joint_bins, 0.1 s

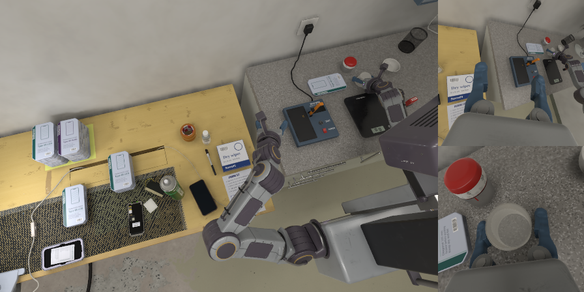R joints 83 24 54 12 18 -16 122, 668 -429 882, 78 -15 -61, -18 -98 0, 72. L joints 153 63 71 120 57 -12 146, 415 196 1183, 73 -42 -53, -36 -90 22, 72. Torso joints 431. Base. Camera 115 441 1913, 34 -8 -94, -24 -97 -1

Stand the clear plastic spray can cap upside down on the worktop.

132 142 156 152 141 148 104 254 128 128 128 128 128 128 128 253 128 128 128 128
